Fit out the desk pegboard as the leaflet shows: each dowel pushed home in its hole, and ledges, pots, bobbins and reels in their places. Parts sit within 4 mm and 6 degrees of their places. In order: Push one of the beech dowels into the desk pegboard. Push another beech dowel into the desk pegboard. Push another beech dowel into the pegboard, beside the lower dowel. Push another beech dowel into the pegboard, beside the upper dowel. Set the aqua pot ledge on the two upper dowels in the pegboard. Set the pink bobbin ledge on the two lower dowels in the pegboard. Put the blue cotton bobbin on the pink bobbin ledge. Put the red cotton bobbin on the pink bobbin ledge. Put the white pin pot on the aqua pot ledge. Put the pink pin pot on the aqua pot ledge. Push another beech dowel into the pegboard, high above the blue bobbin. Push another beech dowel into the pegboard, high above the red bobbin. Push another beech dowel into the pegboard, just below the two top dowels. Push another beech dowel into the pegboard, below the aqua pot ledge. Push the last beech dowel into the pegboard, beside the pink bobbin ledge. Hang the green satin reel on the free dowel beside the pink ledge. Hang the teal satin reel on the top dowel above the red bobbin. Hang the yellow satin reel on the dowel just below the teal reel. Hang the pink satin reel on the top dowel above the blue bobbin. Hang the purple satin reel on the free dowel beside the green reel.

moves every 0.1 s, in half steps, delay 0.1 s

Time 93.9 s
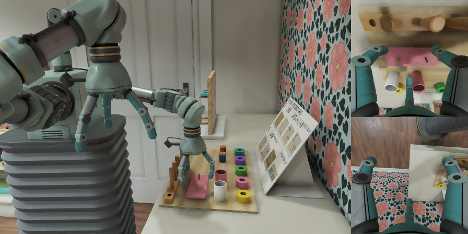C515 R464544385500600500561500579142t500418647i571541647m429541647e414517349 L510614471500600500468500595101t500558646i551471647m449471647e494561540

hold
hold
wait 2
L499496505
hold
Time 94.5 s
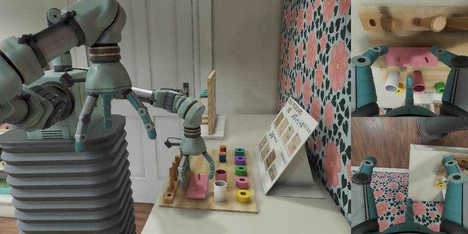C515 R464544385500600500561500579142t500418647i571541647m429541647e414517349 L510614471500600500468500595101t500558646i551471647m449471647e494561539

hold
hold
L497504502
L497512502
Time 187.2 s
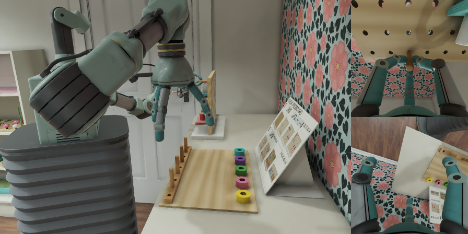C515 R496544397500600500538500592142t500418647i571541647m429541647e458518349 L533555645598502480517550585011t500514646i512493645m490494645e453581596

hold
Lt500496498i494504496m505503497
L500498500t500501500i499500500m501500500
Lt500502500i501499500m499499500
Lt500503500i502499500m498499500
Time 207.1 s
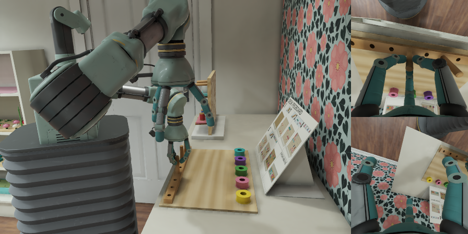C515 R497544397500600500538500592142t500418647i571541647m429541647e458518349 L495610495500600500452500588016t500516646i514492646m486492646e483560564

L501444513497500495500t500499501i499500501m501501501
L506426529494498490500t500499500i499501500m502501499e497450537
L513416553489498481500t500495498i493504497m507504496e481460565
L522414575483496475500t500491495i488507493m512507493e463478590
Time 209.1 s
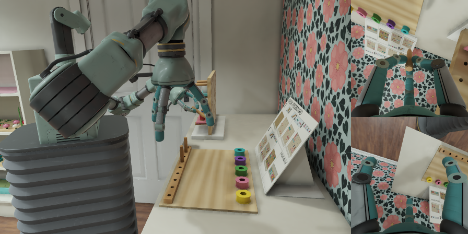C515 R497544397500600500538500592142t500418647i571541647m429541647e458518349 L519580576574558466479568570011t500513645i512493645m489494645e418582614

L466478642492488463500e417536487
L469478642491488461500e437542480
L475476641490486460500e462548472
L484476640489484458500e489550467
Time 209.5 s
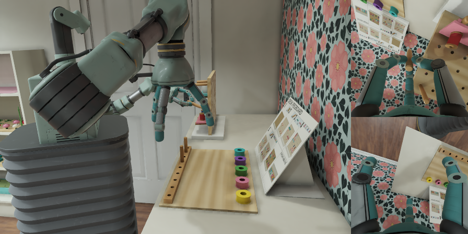C515 R496544397500600500538500592142t500418647i571541647m429541647e458518349 L515575602588536468492576564011t500513645i512493645m489494645e403587614

L498474637487482459500e521548464
L514476627487482459500
L531478605487482463500
L541482580489486469500
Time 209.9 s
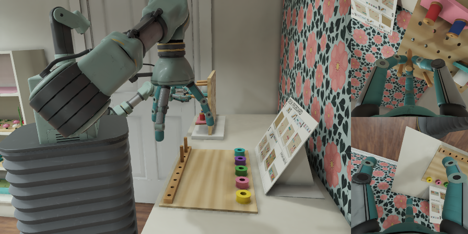C515 R496544398500600500538500592142t500418647i571541647m429541647e458518349 L515571624596513475504581558011t500513645i512493645m489494645e403595608

L541486548492490479500
L533490524494494487500
L519494508
hold
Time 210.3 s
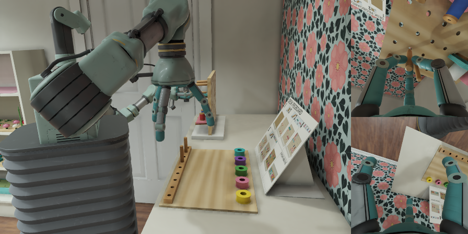C515 R497544398500600500538500592142t500418647i571541647m429541647e458518349 L522569633598501479511583555011t500513645i512493645m489494645e414597605

hold
hold
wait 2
L502498499
L503498498
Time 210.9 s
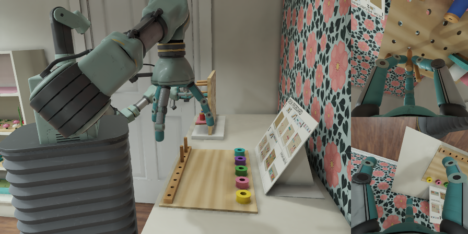C515 R496544398500600500538500592142t500418647i571541647m429541647e458518349 L523569633598500480511583554011t500513645i512493645m489494645e415597604

L505498497
L507498496
L510498497
L510498497
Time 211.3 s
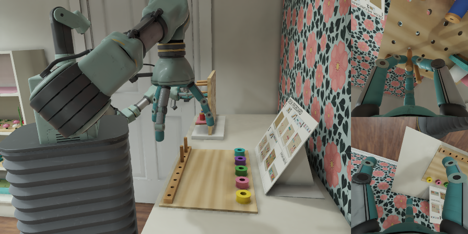C515 R497544397500600500538500592142t500418647i571541647m429541647e458518349 L524569632598500480511583554011t500513645i512493645m489494645e416597604

L511496498
L510496497i489507494m510505495
hold
hold
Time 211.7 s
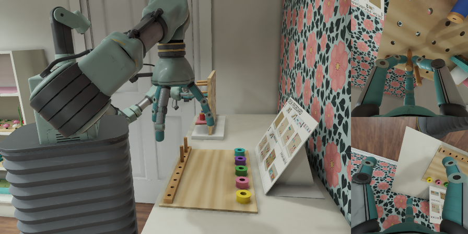C515 R497544397500600500538500592142t500418647i571541647m429541647e458518349 L526569632598500480511583554011t500513645i512493645m489494645e418597604

hold
hold
hold
L502498499
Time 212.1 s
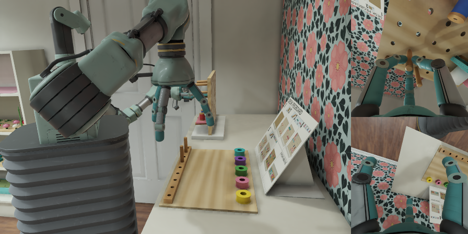C515 R497544397500600500538500592142t500418647i571541647m429541647e458518349 L526569632598500480511583554011t500513645i512493645m489493645e418597604

L506498499
L511496498
L512496497500502500500
L511496498
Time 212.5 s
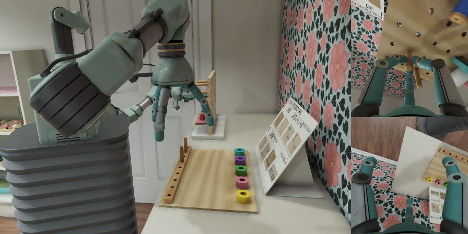C515 R496544397500600500538500592142t500418647i571541647m429541647e458518349 L528569632598500480511583554011t500513645i512493645m489493645e419597604

L511496498
hold
L502496499501500502500
hold
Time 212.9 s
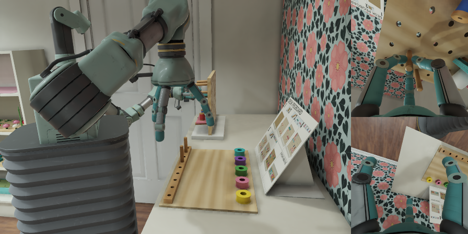C515 R497544397500600500538500592142t500418647i571541647m429541647e458518349 L530569632598500479512583554011t500513645i512493645m489493645e421596604

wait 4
Lt500496498i494504497m505503498
Lt500499500i499500500m501500500
L497498499t500501500i501499500m499499500
Lt500503500i502499500m498499500
Lt500504500i503498500m497498500
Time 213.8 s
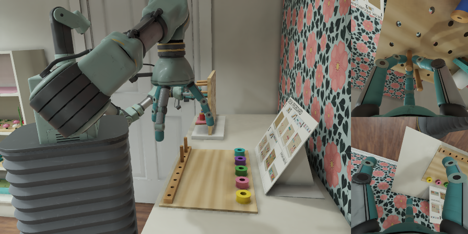C515 R496544398500600500538500592142t500418647i571541647m429541647e458518349 L529569632598501479511583554013t500514646i513493646m488493646e421596604

Lt500509500i508496500m492495500
Lt500516501i515491501m485491501
Lt500517501i515491501m484491501
hold
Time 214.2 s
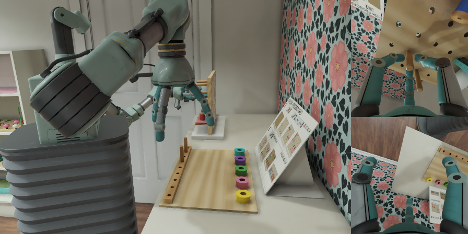C515 R497544397500600500538500592142t500418647i571541647m429541647e458518349 L530569632598501479511583554031t500525646i521488646m480488646e421596604

Lt500506500m493497500
hold
Li501499500
L494498501
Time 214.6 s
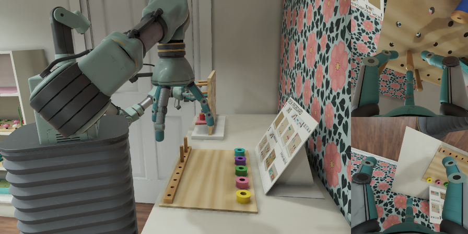C515 R497544397500600500538500592142t500418647i571541647m429541647e458518349 L530569632598501479511583554057t500537647i531482647m468482647e421596604

L485496502
L468496505
L449496505
L432500504503504505500
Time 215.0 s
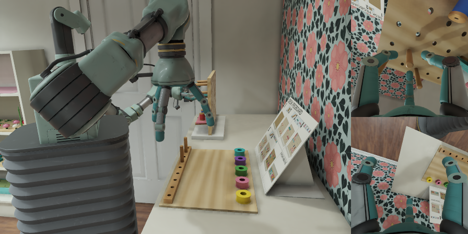C515 R497544397500600500538500592142t500418647i571541647m429541647e458518349 L527569632598501479511583555057t500537647i532482647m468482647e419596604

L421502494507508512500
L424506478513512522500
L435514458517516532500
L456520435518518538500
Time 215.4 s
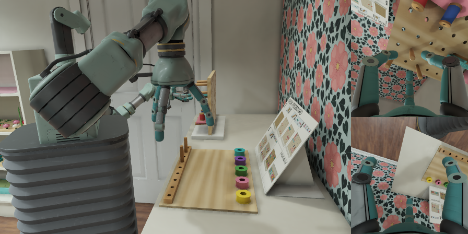C515 R496544398500600500538500592142t500418647i571541647m429541647e458518349 L517570632597507477508582557057t500537647i532482647m468482647e408595607

L480526416519520540500
L502532398518520541500
L518534386518518541500e515454528
L529534377515516540500
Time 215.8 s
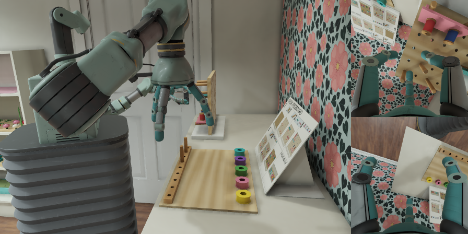C515 R496544398500600500538500592142t500418647i571541647m429541647e458518349 L512575617589533468496575566057t500537647i532482647m468482647e400587614

L536534373515516540500
L538532370514514538500
L536528366514512538500e593472503
L530526363514510538500e603480492
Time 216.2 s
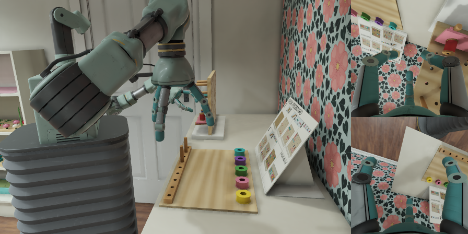C515 R497544398500600500538500592142t500418647i571541647m429541647e458518349 L517581599578552465487568572057t500537647i532481647m468482647e407580617

L521522361514508538500e610480485
L510518361515506540500e614474480
L497514359515506540500e616468475
L483510359516504542500e618460471
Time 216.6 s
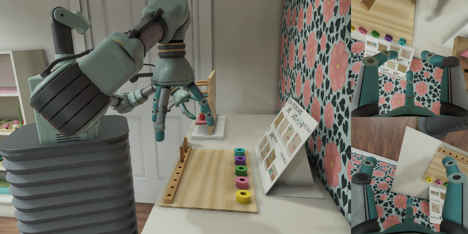C515 R497544397500600500538500592142t500418647i571541647m429541647e458518349 L520587574560573467475556579057t500537647i532481647m468482647e424577615

L469510363519504542500e618450467
L456510365521502543500e617442462
L449510372521502543500e617436453
L443514378523500542500
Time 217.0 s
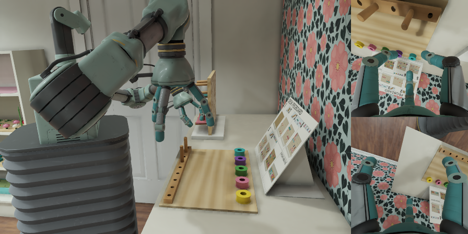C515 R497544397500600500538500592142t500418647i571541647m429541647e458518349 L515590551541588475466541585057t500537647i532481647m468482647e442570610

L443520385524500544500
L448528394526500543500
L455534401526500543500
L464538417525500538500
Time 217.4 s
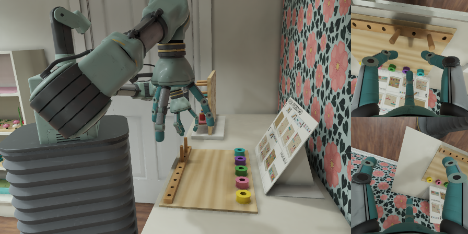C515 R497544397500600500538500592142t500418647i571541647m429541647e458518349 L506594533518597488459519589057t500537647i532481647m468482647e460558601

L473538432521500532500
L482530455516500523500
L488516477
hold
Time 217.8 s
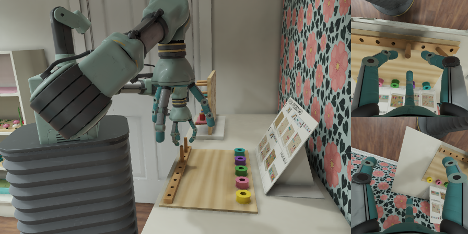C515 R497544397500600500538500592142t500418647i571541647m429541647e458518349 L501600522501600500457501590057t500537647i532481647m468482647e473552588

hold
hold
hold
L497514499t500496500i496502500m504502500e498526497
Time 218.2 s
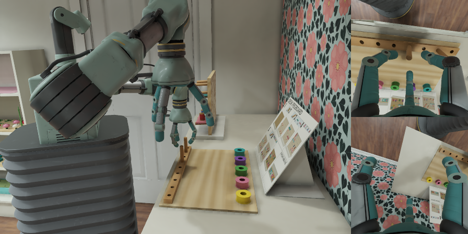C515 R496544397500600500538500592142t500418647i571541647m429541647e458518349 L501600522500600501457500590057t500537647i532481647m468482647e474551586

L497532499t500488500i490506500m511506500
L496546500t500488500i490506500
L497548502t500488500i489506500m511506500
L497540502t500488500i489506500m511506500
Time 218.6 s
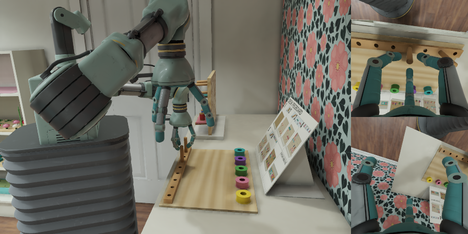C515 R497544397500600500538500592142t500418647i571541647m429541647e458518349 L501606522500600501457500590036t500526647i523487647m477487647e474556586

L498528501t500496500i497502500m503502500
Lt500495498i494504497m506504497
L498502501t500496500i497502500m504502500
L497486502t500497499i496502499m504502499
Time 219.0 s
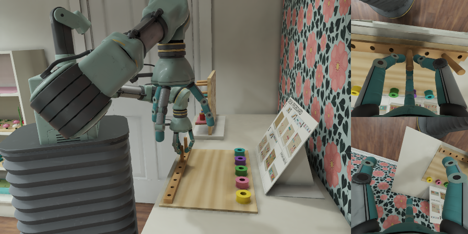C515 R497544397500600500538500592142t500418647i571541647m429541647e458518349 L501610522500600500457500590018t500517646i515491646m485492646e473561585

L497468502497500499500t500495498i493504497m507503497
L498446508493500497500t500499500i498501500m501501500
L499428517488500491500t500498500i497502499m503502499e487466529
L499418533481502484500t500494497i492504496m508504496e465480551
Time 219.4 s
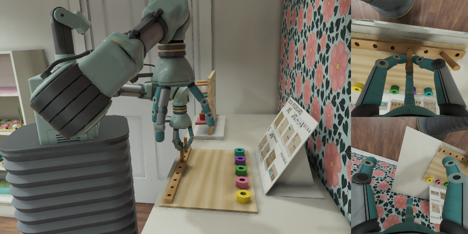C515 R497544397500600500538500592142t500418647i571541647m429541647e458518349 L501605522501600499457502590013t500515646i513492646m487493646e473558586

L498418548475502478500t500490495i488507493m513507493e445498568
L497426558469504472500
L497434565465504470500
L497444572464506468500t500492496m511506494
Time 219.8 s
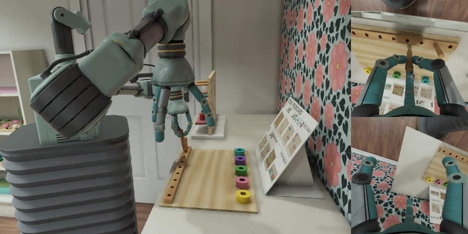C515 R497544397500600500538500592142t500418647i571541647m429541647e458518349 L501593529513598484460520589011t500513645i512493645m488494645e465556596

L499450580466508467500
L499458587468510466500
L498464594469510465500e375558556
L498472602473510463500e372558547
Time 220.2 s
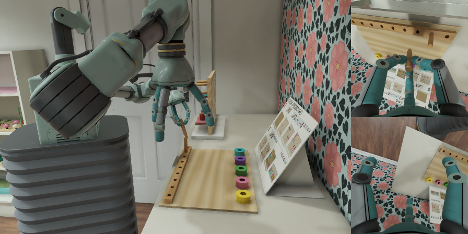C515 R497544397500600500538500592142t500418647i571541647m429541647e458518349 L502585541529589464469544585011t500513645i512493645m488494645e448563609

L498478606475510462500e373554537
L501488609479510461500e378550527
L501494607485508463500e391544517
L500500593489506467500
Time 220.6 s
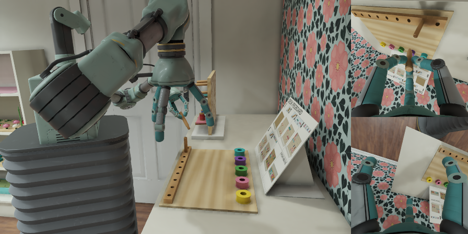C515 R496544397500600500538500592142t500418647i571541647m429541647e458518349 L503581557543575450485561578011t500513645i512493645m488494645e427571617

L502502576493504474500
L499502549
L500500523498502492500
hold
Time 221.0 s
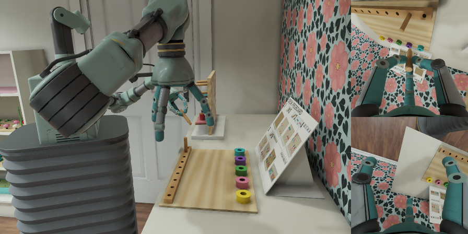C515 R496544398500600500538500592142t500418647i571541647m429541647e458518349 L504582569551567446495565576011t500513645i512493645m488494645e414576618

hold
hold
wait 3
B501505499
B501515496
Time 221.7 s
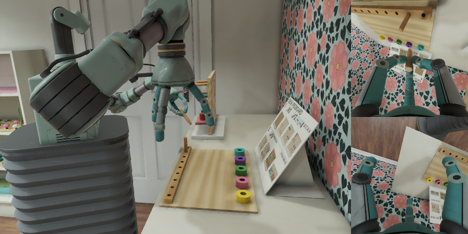C515 R497544397500600500538500592142t500418647i571541647m429541647e458518349 L504582569552566445496566575011t500513645i512493645m488494645e414577618

B502526493
B504536491
L494500513 B505546489
B506554487
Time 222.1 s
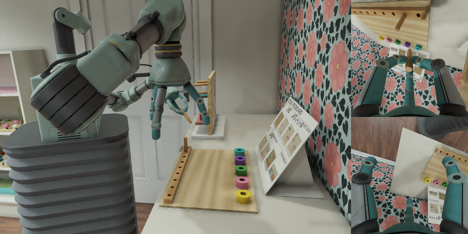C515 R494544404500600501540500592142t500418647i571541647m429541647e455517358 L504581576551566445497565576011t500513645i512493645m488494645e415577627

B506560485
B507564484
B507566484
B508567484
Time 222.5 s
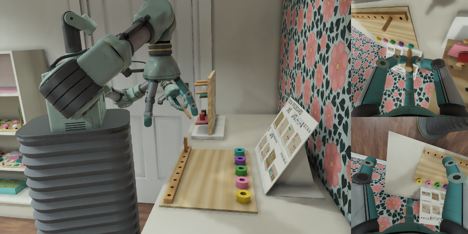C515 R488544426500600500543500590142t500418647i571541647m429541647e447518380 L506582597549566443500566575011t500513645i512493645m488494645e418577651

B507566484
B507563485
B506557486
B505550488
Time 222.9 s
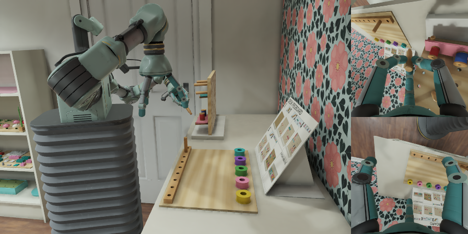C515 R483543450500600500548500588142t500418647i571541647m429541647e440518405 L508582620546566440504566575011t500513645i512493645m488494645e424577677

B504542490
L498494492502500499500 B504533492
L498496492 B503522494
B501511497
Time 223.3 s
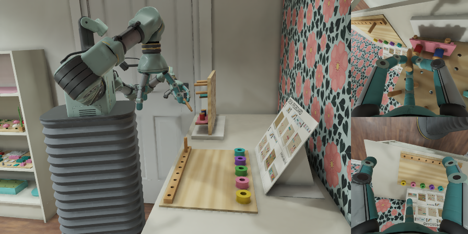C515 R480543466500600500550500586142t500418647i571541647m429541647e435518422 L510582635544566439506566575011t500513645i512493645m488494645e428577694

hold
hold
hold
hold
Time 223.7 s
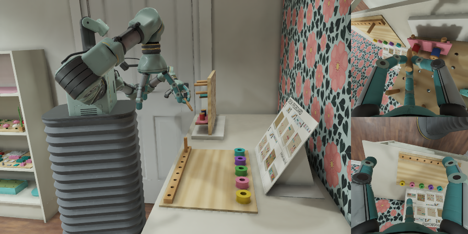C515 R480544467500600500551500586142t500418647i571541647m429541647e434518424 L511582636544566439507565575011t500513645i512493645m488494645e429577697

hold
hold
hold
hold
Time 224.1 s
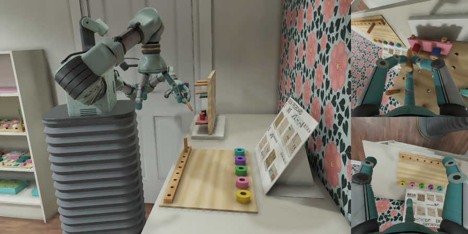C515 R480544467500600500551500586142t500418647i571541647m429541647e435518424 L511582636544566439507565575011t500513645i512493645m488494645e428577697

hold
L504504523
L510510552501498497500
L520518588500496493500
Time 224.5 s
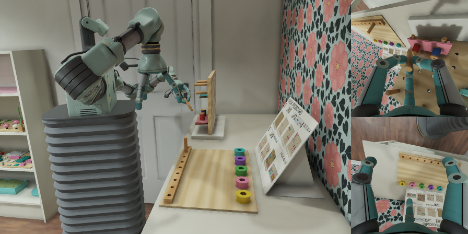C515 R480544467500600500551500586142t500418647i571541647m429541647e435518424 L511582637544566439507565575011t500513645i512493645m488494645e428577697

L525522611500490488500e471516501
L531524629500484481500
L534524634501478474500
L535524635502474468500
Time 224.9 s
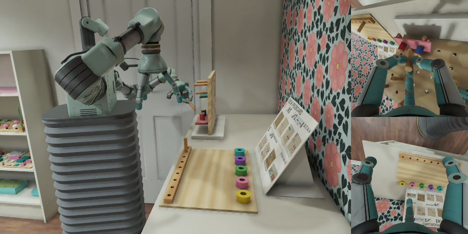C515 R480544467500600500551500586142t500418647i571541647m429541647e435518424 L516585653550563441507565575011t500513645i512493645m488494645e423578698

L536526633502470464500e474562469
L531532626501468462500e480576456
L529540618498466462500
L523552608497468460500
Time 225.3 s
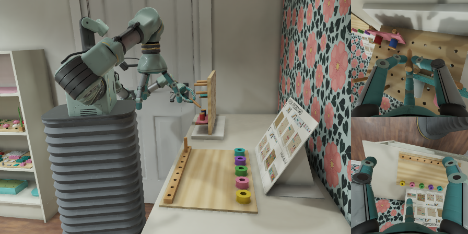C515 R480544467500600500551500586142t500418647i571541647m429541647e435518424 L523589675569552449508564576011t500513645i512493645m488494645e418587694

L520560595496468458500
L516568581496470458500
L517572567495470456500
L519568551495472456500
